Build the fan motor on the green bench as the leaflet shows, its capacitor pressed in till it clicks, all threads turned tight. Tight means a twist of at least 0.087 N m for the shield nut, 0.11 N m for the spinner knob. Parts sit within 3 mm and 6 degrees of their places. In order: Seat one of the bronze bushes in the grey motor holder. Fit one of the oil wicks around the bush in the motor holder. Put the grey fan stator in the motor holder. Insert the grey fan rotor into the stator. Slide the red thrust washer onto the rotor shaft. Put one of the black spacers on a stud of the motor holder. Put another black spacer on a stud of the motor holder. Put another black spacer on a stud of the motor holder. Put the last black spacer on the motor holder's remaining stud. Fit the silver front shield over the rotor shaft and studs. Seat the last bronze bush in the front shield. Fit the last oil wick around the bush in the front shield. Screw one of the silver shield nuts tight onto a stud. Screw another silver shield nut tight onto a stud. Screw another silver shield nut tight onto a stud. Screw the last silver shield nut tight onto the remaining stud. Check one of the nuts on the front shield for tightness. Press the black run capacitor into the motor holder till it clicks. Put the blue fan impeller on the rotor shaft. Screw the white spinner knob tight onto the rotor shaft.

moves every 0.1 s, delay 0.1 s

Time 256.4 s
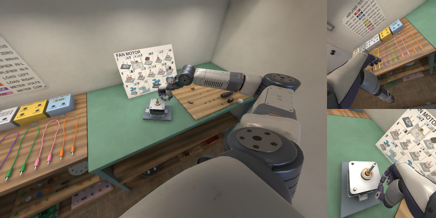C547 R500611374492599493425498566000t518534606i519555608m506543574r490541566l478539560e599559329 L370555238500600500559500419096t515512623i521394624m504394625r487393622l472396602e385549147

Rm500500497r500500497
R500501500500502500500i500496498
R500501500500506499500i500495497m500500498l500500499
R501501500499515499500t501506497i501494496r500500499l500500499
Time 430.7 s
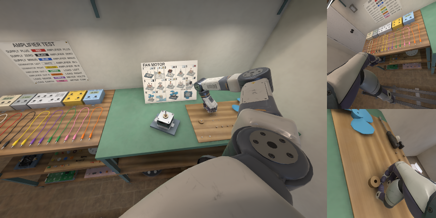C547 R584651387500600500576500435000t518535606i519556607m506544565r490541558l479540553e587559339 L370556238500600500559500419096t515512623i521394624m504394625r487393622l472396602e385549147

R500490500
R500484500
R500477500t500504499i501496498
R500465500
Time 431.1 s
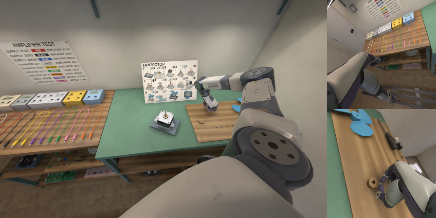C547 R584648387500600500576500436000t518535606i519556607m506545564r490542558l478541552e589558338 L370556238500600500559500419096t515512623i521394624m504394625r487393622l472396602e385549147

R500453500
R500444500
R500441500e514485489 Le500501500
R500447500
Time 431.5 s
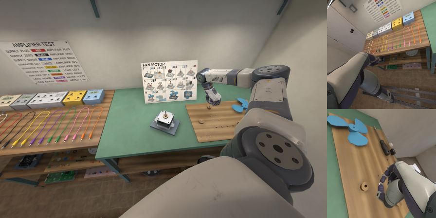C547 R584632387500600500576500435000t517535607i519556607m506545564r490542558l478541552e594554334 L370556238500600500559500419096t515512623i521394624m504394625r487393622l472396602e385549147

R500457500
R500471500
R500480500
R500487500
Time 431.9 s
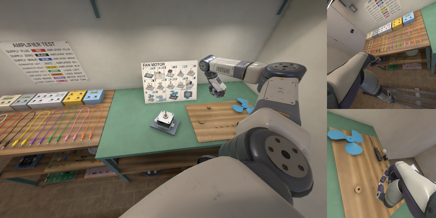C547 R584615387500600500576500435000t517535607i519556607m506545564r490542558l478541552e598550331 L370556238500600500559500419096t515512623i521394624m504394625r487393622l472396602e385550147

R500492500
hold
hold
hold
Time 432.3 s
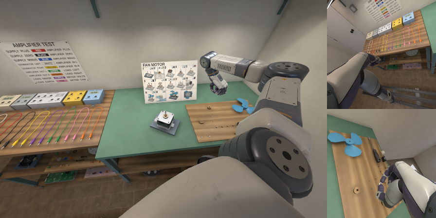C547 R584611387500600500576500435000t517535607i519556607m506545564r490542558l478541552e598550331 L370556238500600500559500419096t515512623i521394624m504394625r487393622l472396602e385550147

R500500500
B502504497
B506511492
B512521486
B517530480
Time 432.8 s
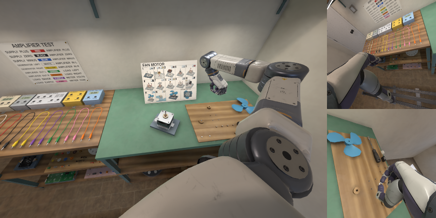C547 R584611387500600500576500435000t517535607i519556607m506545564r490542558l478541552e597550331 L370555238499600500559500419096t515512623i521394624m504394625r487393622l472396602e384550147

B521538474
B523545469
B525551465
B527557462
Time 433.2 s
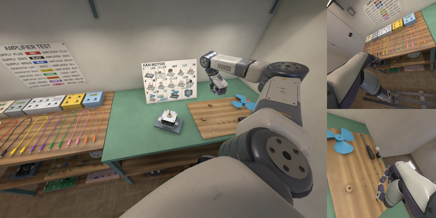C547 R584611387500600500576500435000t517535607i519556607m506545564r490542558l478541552e598550330 L370556238500600500559500419096t515512623i521394624m504394625r487393622l472396602e385550147

B527562459
B527567457
B525569456
B523570456
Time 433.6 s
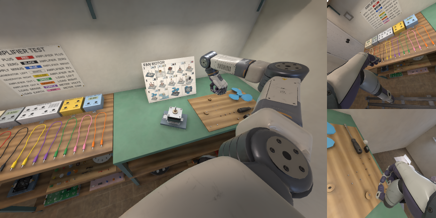C547 R584611387500600500576500435000t517535607i519556607m506545564r490542558l478541552e598550330 L370556238500600500559500419096t515512623i521394624m504394625r487393622l472396602e385550147

B521569456
B518567458
B514563461
B512557464
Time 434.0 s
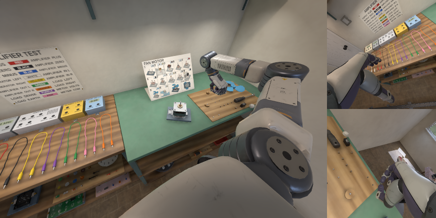C547 R584611387500600500576500435000t517535607i519556607m506545564r490542558l478541552e598550331 L370556238500600500559500419096t515512623i521394624m504394625r487393622l472396602e385550147

B510552467
Rt501505497i500497499 B506544472
B504536478
B503526484
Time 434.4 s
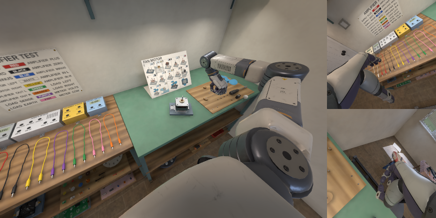C547 R584611387500600500576500435000t517535607i519556607m506545564r490542558l478541552e599550331 L370556238500600500559500419096t515512623i521394624m504394625r487393622l472396602e386550147

B502517490
hold
hold
hold
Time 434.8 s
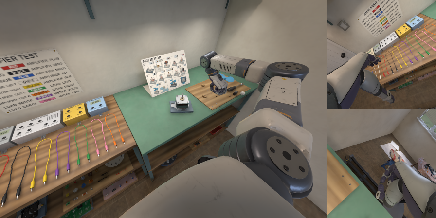C547 R584611387500600500576500435000t518535606i519556608m506545564r490542558l478541552e599550331 L370556238500600500559500419096t515512623i521394624m504394625r487393622l472396602e386550147

hold
hold
hold
hold
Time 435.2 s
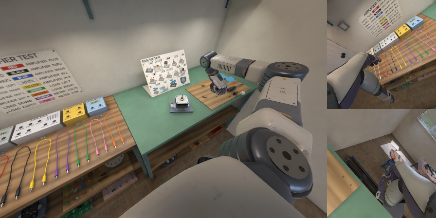C547 R584611387500600500576500435000t518535606i519556608m506545564r490542558l478541552e598550331 L370556238500600500559500419096t515512623i521394624m504394625r487393622l472396602e385550147

hold
Rt500504498i501496498
hold
hold
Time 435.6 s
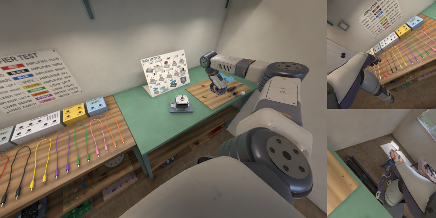C547 R584611387500600500576500435000t518535606i519556608m506545564r490542558l478541552e598550331 L370556238500600500559500419096t515512623i521394624m504394625r487393622l472396602e385550147

R499498500500499500500
R499496500500497500500e499494499
R498493500500495500500e500490499
R496491500500492500500e500489499
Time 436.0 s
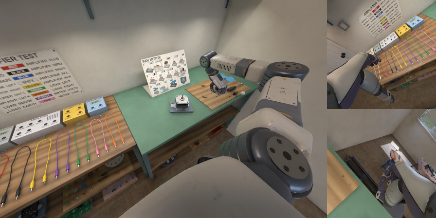C547 R584610387500600500577500436000t518535606i519556608m506545564r490542558l478541552e598549331 L370556238500600500559500419096t515512623i521394624m504394625r487393622l472396602e385550147

R493491501500486499500
R489492501500481499500
R486494501500476499500
R483497501500473499500
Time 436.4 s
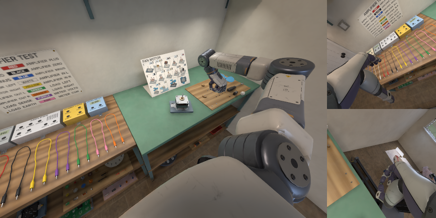C547 R581607387501600500587499450000t518535606i519556608m506545564r490542558l478541552e599547330 L370556238500600500559500419096t515512623i521394624m504394625r487393622l472396602e385550147

R483499502500470499500
R482500502501470499500
R482501502501469499500
R482501501501470499500
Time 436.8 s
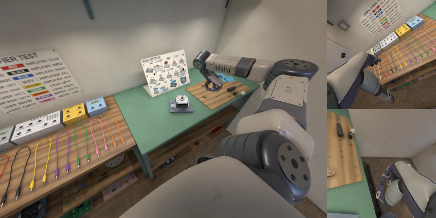C547 R575606388502600501599498485000t518535606i519556608m506545564r490542558l478541552e601547328 L370556238500600500559500419096t515512623i521394624m504394625r487393622l472396602e385550147

R482502501501470499500
R481503501501470500500
R482503501501470500500
R482503502501469500500
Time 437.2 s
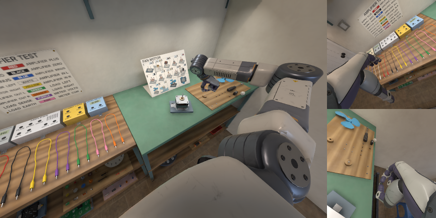C547 R568607388503600503597496524000t518535606i519556608m506545564r490542558l478541552e603549326 L370556238500600500559500419096t515512623i521394624m504394625r487393622l472396602e385550147

R483503502501469499500
R482505501501469500500
R482505501502470500500
R482505501502470500500
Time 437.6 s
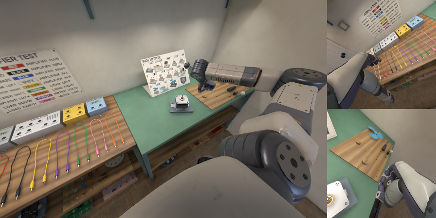C547 R561608389502600505580495560000t518535606i519556608m506545564r490542558l478541552e607552322 L370556238500600500559500419096t515512623i521394624m504394625r487393622l472396602e385550147

R483505502502470500500
R483506502501470501500
R483508502501469501500
R483509501501469501500
